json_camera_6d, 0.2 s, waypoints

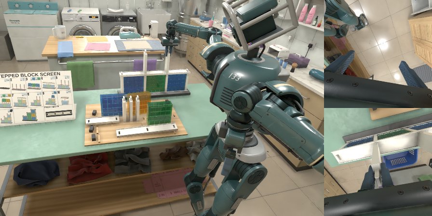R 42 -380 1621, -11 76 64, -96 9 -27, 15. L 200 151 693, -7 84 54, -35 48 -80, 110. Base. Camera 855, 7 -84 -53
{"right": {"position": [0.042, -0.380, 1.621], "rotation": [0.261, 0.642, -0.721, -0.959, 0.087, -0.269], "gripper": 0.015}, "left": {"position": [0.200, 0.151, 0.693], "rotation": [0.933, 0.247, -0.261, -0.352, 0.482, -0.802], "gripper": 0.110}, "base": [0.000, 0.000, 0.000]}

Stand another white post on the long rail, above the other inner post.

{"right": {"position": [0.042, -0.379, 1.621], "rotation": [0.261, 0.641, -0.721, -0.959, 0.088, -0.269], "gripper": 0.029}, "left": {"position": [0.200, 0.151, 0.694], "rotation": [0.934, 0.244, -0.260, -0.350, 0.481, -0.804], "gripper": 0.110}, "base": [0.000, 0.000, 0.000]}
